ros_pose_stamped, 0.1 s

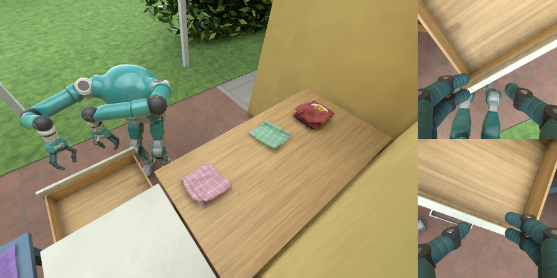R 548 -192 885, 32 16 -93, 87 -44 22, 45, tips 0 -32 145, 12 31 147, -12 31 146. L 445 -2 915, 0 0 -100, 8 -100 0, 45, tips 0 31 145, 12 -31 146, -12 -30 146. Base. Camera 1075 551 1763, -65 -2 -76, -5 100 2
right_pose: {position: {x: 0.5484, y: -0.1919, z: 0.8853}, orientation: {x: 0.828, y: 0.531, z: 0.181, w: 0.017}}
right_gripper: {position: 0.0453}
right_thumb: {thumb_x: 0.0000, thumb_y: -0.0318, thumb_z: 0.1453}
right_index: {index_x: 0.0115, index_y: 0.0306, index_z: 0.1469}
right_middle: {middle_x: -0.0115, middle_y: 0.0306, middle_z: 0.1465}
left_pose: {position: {x: 0.4448, y: -0.0017, z: 0.9148}, orientation: {x: 0.999, y: 0.042, z: 0.000, w: 0.001}}
left_gripper: {position: 0.0446}
left_thumb: {thumb_x: 0.0000, thumb_y: 0.0314, thumb_z: 0.1451}
left_index: {index_x: 0.0115, index_y: -0.0307, index_z: 0.1462}
left_middle: {middle_x: -0.0115, middle_y: -0.0301, middle_z: 0.1464}
base: {forward: 0.0000, left: 0.0000, turn_left: 0.000}

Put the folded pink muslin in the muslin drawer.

right_pose: {position: {x: 0.5621, y: -0.1806, z: 0.8921}, orientation: {x: 0.866, y: 0.476, z: 0.154, w: 0.014}}
right_gripper: {position: 0.0450}
right_thumb: {thumb_x: 0.0000, thumb_y: -0.0316, thumb_z: 0.1452}
right_index: {index_x: 0.0115, index_y: 0.0310, index_z: 0.1468}
right_middle: {middle_x: -0.0115, middle_y: 0.0312, middle_z: 0.1473}
left_pose: {position: {x: 0.4501, y: -0.0203, z: 0.9138}, orientation: {x: 0.998, y: 0.069, z: 0.000, w: 0.001}}
left_gripper: {position: 0.0447}
left_thumb: {thumb_x: 0.0000, thumb_y: 0.0315, thumb_z: 0.1451}
left_index: {index_x: 0.0115, index_y: -0.0308, index_z: 0.1461}
left_middle: {middle_x: -0.0115, middle_y: -0.0302, middle_z: 0.1464}
base: {forward: 0.0001, left: 0.0001, turn_left: 0.000}
